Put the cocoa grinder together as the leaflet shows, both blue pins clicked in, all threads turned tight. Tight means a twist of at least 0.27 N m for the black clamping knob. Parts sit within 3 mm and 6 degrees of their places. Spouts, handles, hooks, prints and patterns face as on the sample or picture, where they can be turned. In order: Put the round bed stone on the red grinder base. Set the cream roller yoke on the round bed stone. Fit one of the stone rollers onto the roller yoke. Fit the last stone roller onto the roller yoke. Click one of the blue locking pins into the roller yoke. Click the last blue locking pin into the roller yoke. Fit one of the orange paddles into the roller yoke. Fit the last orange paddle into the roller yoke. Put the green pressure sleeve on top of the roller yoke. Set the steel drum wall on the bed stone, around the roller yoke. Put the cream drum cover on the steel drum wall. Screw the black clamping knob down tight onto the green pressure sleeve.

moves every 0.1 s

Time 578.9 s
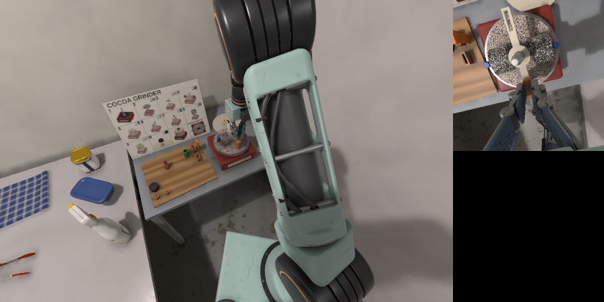C553 R510641374500600501590500544011e507517303

R500502500500500500500
hold
hold
hold
R500495500
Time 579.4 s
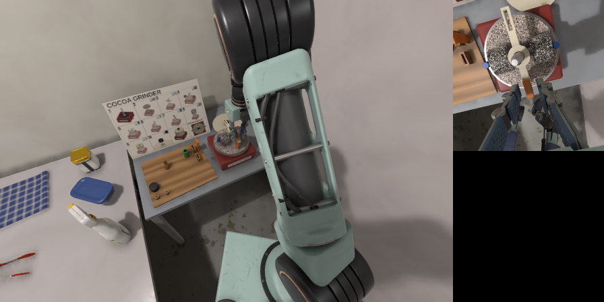C553 R510641374500600501590500544031e507517303

R500489500
R500478500
R500465500500499500500
R491460503
R476467507499498500500
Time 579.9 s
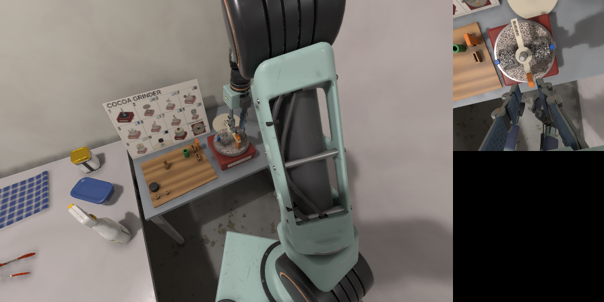C553 R507625375499600502589500545031e509512298

R461480511
R454493513500498500500
R453504514500498500500
R454513514500498500500e476522513
R457522513500498500500
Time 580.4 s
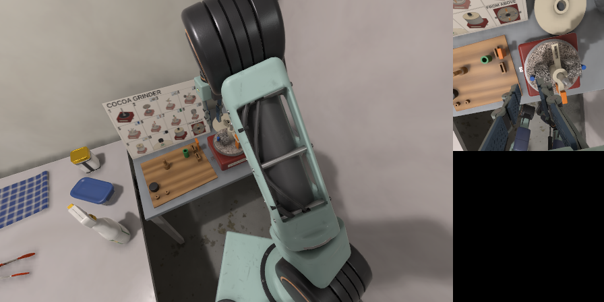C553 R483625382500600501587500549031e500519301

R462529511500498500500
R467535509500498501500
R470540509
R473541508501499501500
R476540507501498501500
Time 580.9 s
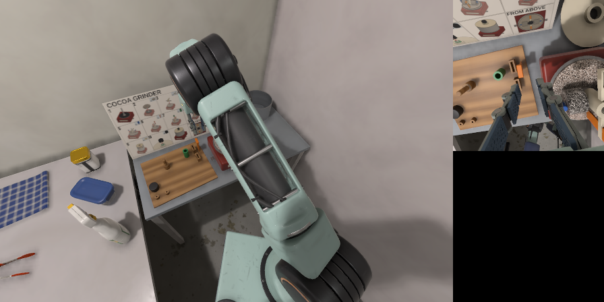C553 R467643386500600500586500551031e490535310

R482534505
R491524504
R497514501
hold
hold
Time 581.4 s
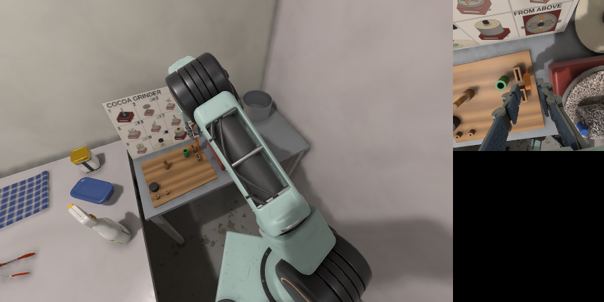C553 R462655388499600500585500552031e487543314

hold
R500505500500503500500
R499510500500506500500
R499516499500508500500
R499518499500507500500
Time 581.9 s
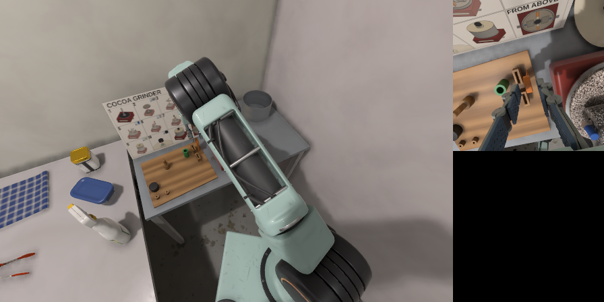C553 R461659388499600500589500545031e486546315

R499516500500504500500
R499512500e495508501
R500506500
hold
hold
R500500500500500500468
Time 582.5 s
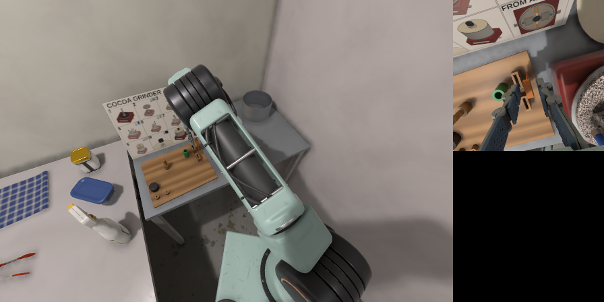C553 R461665388499600500591500542031e484549315

hold
hold
hold
hold
hold
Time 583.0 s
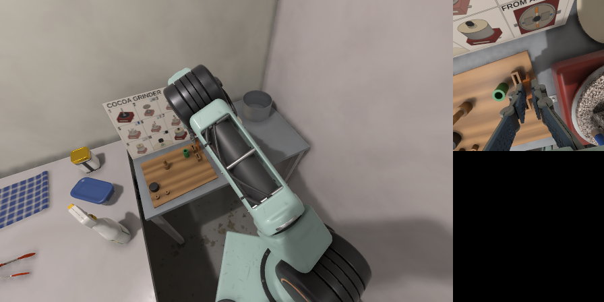C553 R461665388499600500591500542011e484549315

R500499500
R500493500
R500486500
R500480500
R502475500
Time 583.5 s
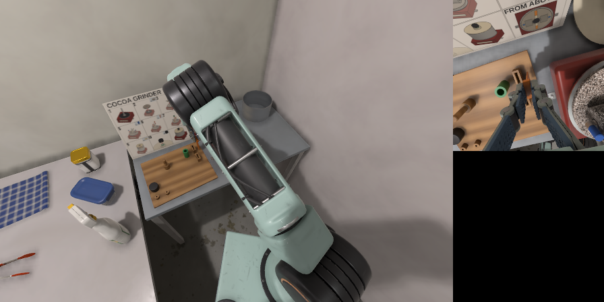C553 R461659388499600500591500542011e485546314

R509469503
R518463506
R527464509
R533467511
R535469511
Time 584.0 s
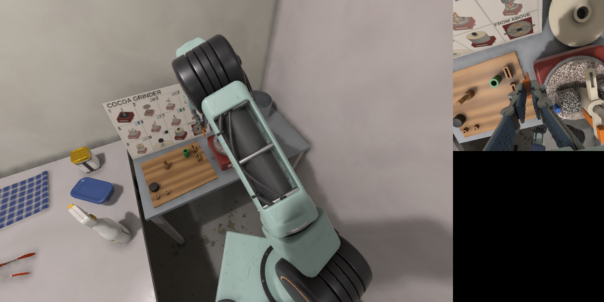C553 R472641391499600501591501542011e492535313

R535468511
R536468512500499500500
R536468512e516491501
R535471512
R531476511
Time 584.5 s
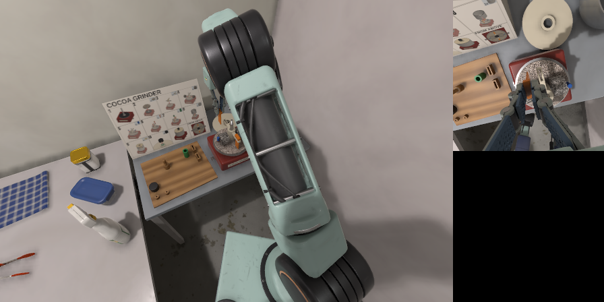C553 R492623398499600501590501543011e503529313

R520493507
R508507503
R501509500
R500504500
hold
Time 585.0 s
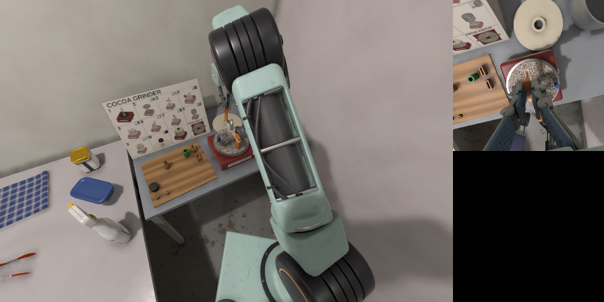C553 R497623399499600500590501543011e505529315

hold
R499503500500498500500
R498507499500497500500
R499509499
R500508500
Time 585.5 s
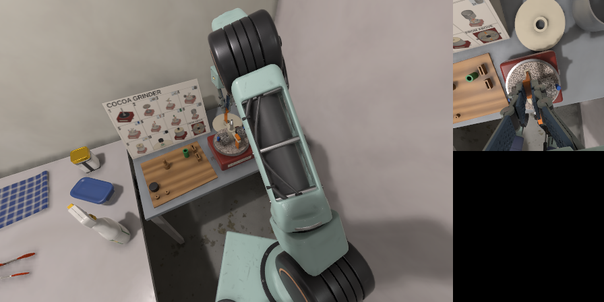C553 R497625399499600500589501545011e505530315

hold
R500501500
hold
hold
R500505500
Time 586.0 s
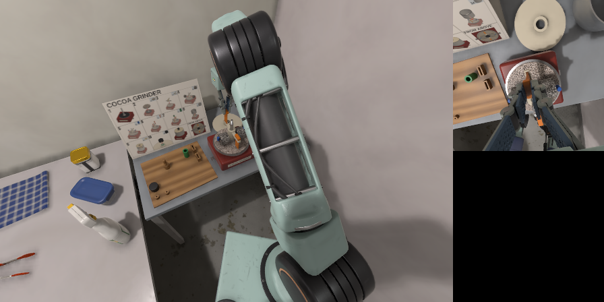C553 R497627399499600501589501545011e505530315

R501511500
R501518500499501500500
R501522501500502500500
R501523501500502500500
R501521500500502500500
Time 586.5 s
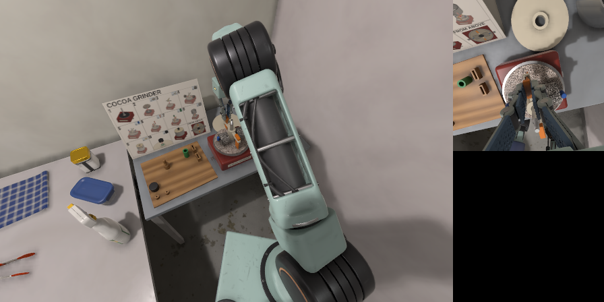C553 R498637399499600500590501543011e504534318

R500516500
R500511500
R500505500
hold
hold
R500501500500500500538
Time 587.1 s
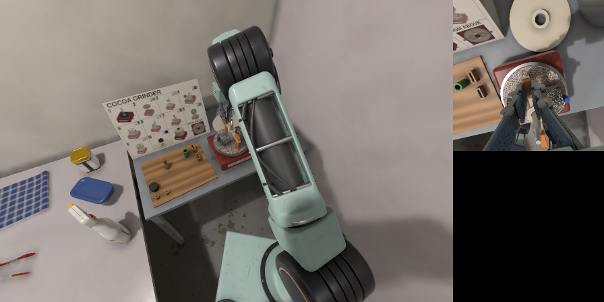C553 R498641399499600500591501542011e504536319

hold
hold
hold
hold
hold
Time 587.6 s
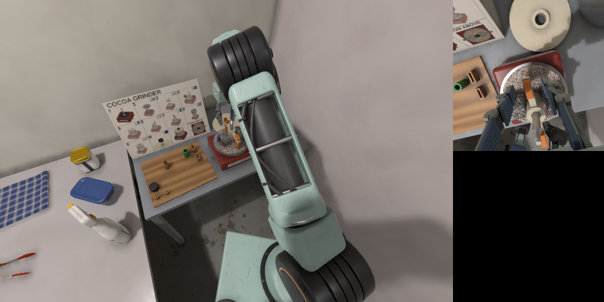C553 R498641399499600500591501542049e504536319

hold
hold
R500495500
R500487500
R494478497500503500500
R483473493500507500500
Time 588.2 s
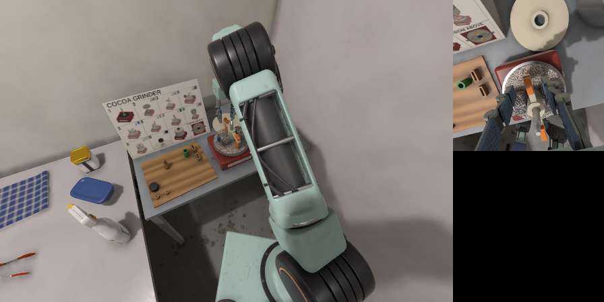C553 R497636399499600500591501541049e504533317

R470477487500510500500
R458488483500512500500
R452500479500514499500e472500483
R450509479500514499500e470505484
R452518480500514500500e473509489
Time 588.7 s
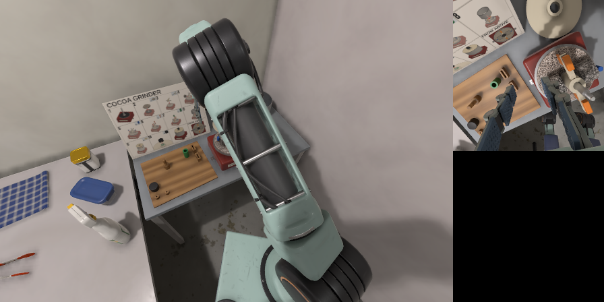C553 R474631390500600501598500518049e492531309

R457526482500514501500e475513492
R461534483500514500500
R465540485500514500500
R469543487500513500500
R472543489500512501500
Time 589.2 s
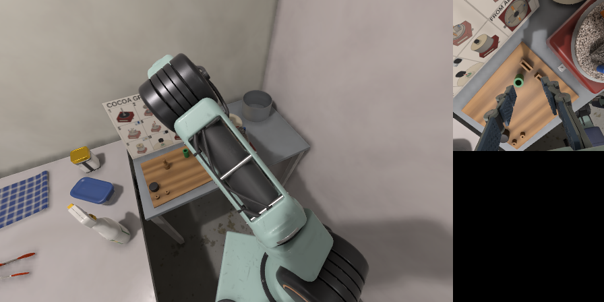C553 R454650381500600500600500492049e479542306

R478538491500509501500
R488528495500505501500
R496515498
R499506500
R500501500500500500500
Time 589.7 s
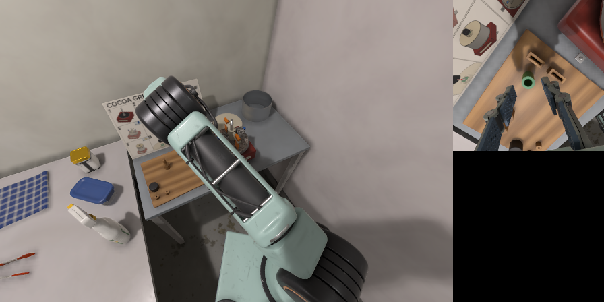C553 R447664378499600500599500483049e475550307

hold
hold
R500506500
R500513500
R500519501
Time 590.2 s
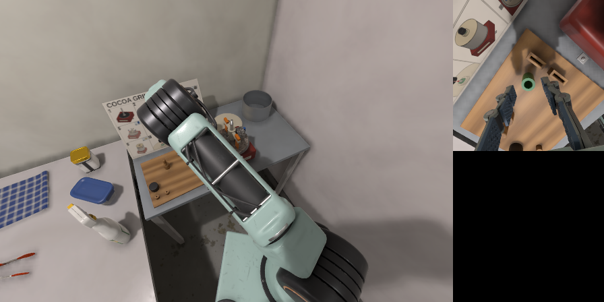C553 R447667378500600500598500483049e474551308

R500520501
R500518500
R500514500
R500508500
hold
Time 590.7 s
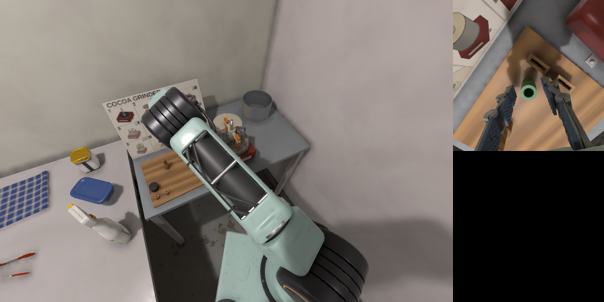C553 R447675378500600500598500483049e474557310

hold
hold
R500500500500500500460
R500500500500500500460
R500500500500500500460
R500500500500500500460
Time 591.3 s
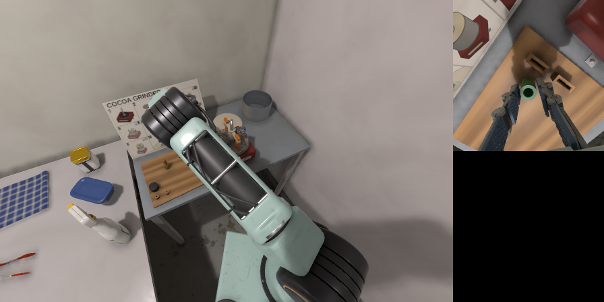C553 R447675378500600500598500483026e474556310

R500500500500500500468
hold
hold
hold
R500498500
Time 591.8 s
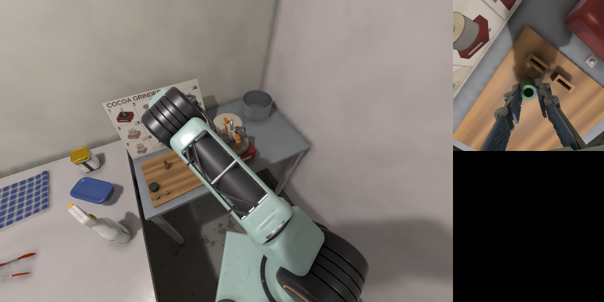C553 R447675378500600500598500483025e474556310

R500491500
R501482500
R508468501500498500500
R517458502500496500500e508470492
R523453504500494500500
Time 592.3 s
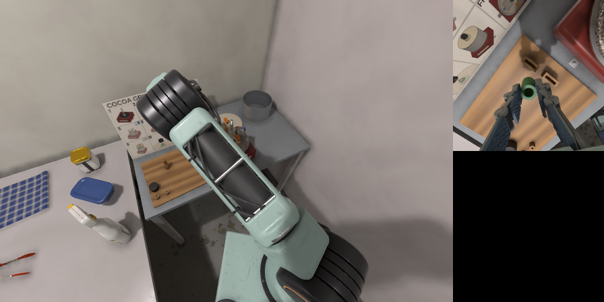C553 R452659379499600501599501487025e476547307

R525453504499493499500
R528453504499494499500
R530455504500494500500
R532457505500493500500
R535459505499493499500
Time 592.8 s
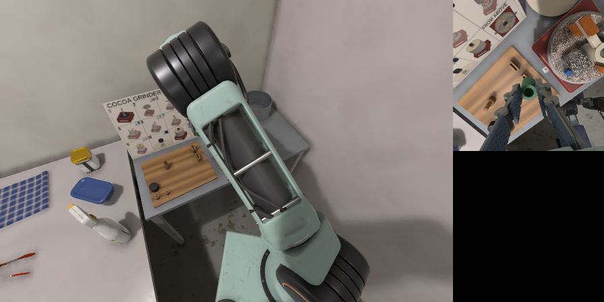C553 R469634381499600501600501500025e487529303

R539463506499493499500
R542467507500493499500
R545472506500493500500e521485498
R547476506500493500500
R547480507500494500500
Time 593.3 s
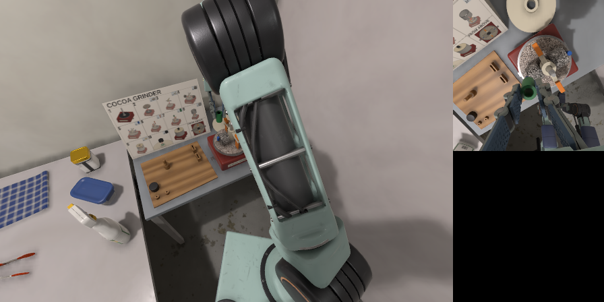C553 R493618385499600501599501514025e500519302

R545484507499494499500
R529498505499496499500
R512510502
R503510500
hold
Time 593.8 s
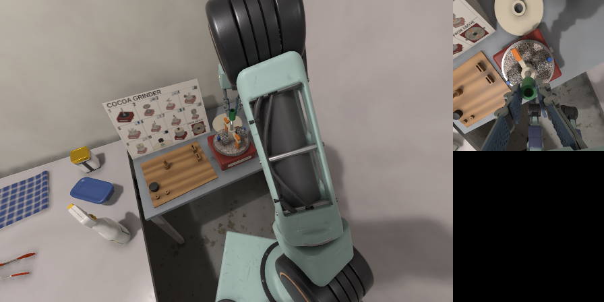C553 R504618386500600500598500518025e506518304

R500500500
hold
R499501500
R499505500
R499510500
R500515500
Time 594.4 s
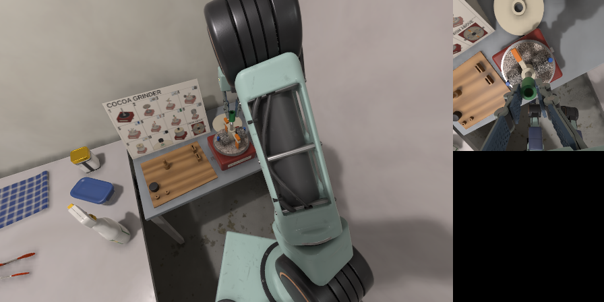C553 R504621386500600500598500518025e505519304

R500519500
R500525500
R500529501501499500500
R500525500
R500515500
